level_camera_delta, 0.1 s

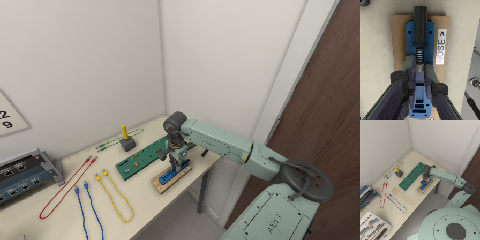R -15 523 382, 0 100 0, 67 0 -74, 11. Base. Camera 567, 0 57 82, 100 0 0

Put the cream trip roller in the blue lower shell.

R500500500500501500489
